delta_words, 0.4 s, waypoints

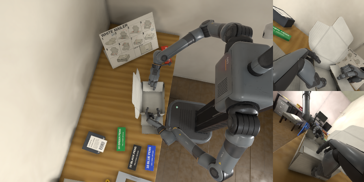R 119 1248 483, -10 95 -29, -27 -31 -91, 32, tips 16 15 124, 27 82 125, 6 44 75, -13 40 67. L 104 1235 291, 5 21 98, 100 -9 -3, 33, tips 17 -12 124, 26 -79 125, 6 -44 75, -13 -40 67. Base. Camera 1309, -1 94 33, 100 1 0

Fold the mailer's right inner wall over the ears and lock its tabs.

R left 1 down 1 near 1 tipaway 0 close 19t501510499i499492499m500500497r500501497 L right 4 down 6 tipright 4 close 33t502472495i498529493m500500497r500500497 B500500500
